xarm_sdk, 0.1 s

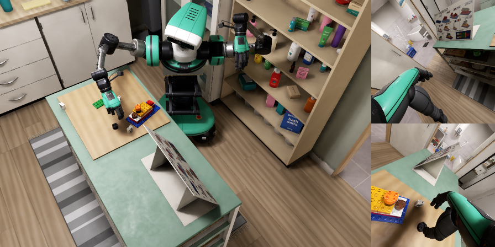R 633 -368 127, 1 0 -100, 87 49 1, 56, tips 15 11 124, 24 83 126, 6 83 125, -10 40 64, -22 40 59. L 420 276 277, 1 0 -100, -100 0 -1, 96, tips 15 12 123, 21 -106 124, 4 -106 125, -13 -107 122, -28 -104 102. Base. Camera 1761 -91 1412, -63 5 -78, 6 100 1
right.set_servo_cartesian([632.8, -367.7, 126.5, 179.6, 0.1, 119.6])
right.set_gripper_position(499)
right.move_thumb(15.4, 11.3, 124.3)
right.move_index(23.7, 82.7, 125.7)
right.move_middle(6.5, 82.6, 125.4)
right.move_ring(-10.3, 40.5, 64.4)
right.move_little(-21.7, 39.6, 58.8)
left.set_servo_cartesian([420.5, 275.7, 276.8, -179.5, 0.2, -89.9])
left.set_gripper_position(850)
left.move_thumb(15.1, 12.1, 123.0)
left.move_index(21.1, -105.7, 124.2)
left.move_middle(4.0, -106.2, 125.3)
left.move_ring(-12.5, -106.9, 121.5)
left.move_little(-28.1, -104.4, 102.2)
base.move(0.0, 0.0, 0.0)

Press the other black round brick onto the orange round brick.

right.set_servo_cartesian([643.1, -383.7, 101.0, 179.9, 0.6, 117.4])
right.set_gripper_position(503)
right.move_thumb(15.5, 11.2, 124.3)
right.move_index(23.7, 83.0, 125.7)
right.move_middle(6.5, 82.7, 125.3)
right.move_ring(-10.3, 40.5, 65.1)
right.move_little(-21.4, 39.6, 58.5)
left.set_servo_cartesian([420.9, 275.8, 276.4, -179.6, 0.2, -89.9])
left.move_thumb(15.1, 12.0, 123.1)
